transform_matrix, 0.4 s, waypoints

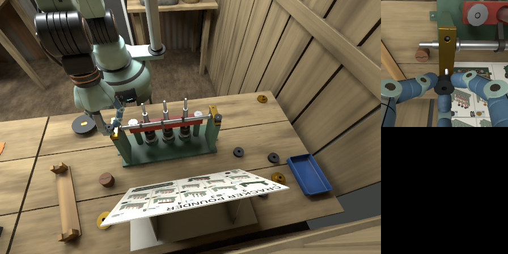R 416 35 244, 17 0 -99, 49 87 8, 19, tips 0 -18 146, 15 9 146, -15 9 146. Base. Camera 754 192 685, -55 14 -82, 19 98 4
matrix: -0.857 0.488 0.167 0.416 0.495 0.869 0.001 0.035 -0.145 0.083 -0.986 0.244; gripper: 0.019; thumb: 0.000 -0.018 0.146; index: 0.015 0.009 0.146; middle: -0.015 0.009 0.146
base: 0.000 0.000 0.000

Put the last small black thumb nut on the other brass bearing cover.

matrix: -0.856 0.492 0.158 0.414 0.499 0.867 0.004 0.037 -0.135 0.082 -0.987 0.244; gripper: 0.004; thumb: 0.000 -0.004 0.139; index: -0.006 -0.001 0.133; middle: 0.006 -0.003 0.133
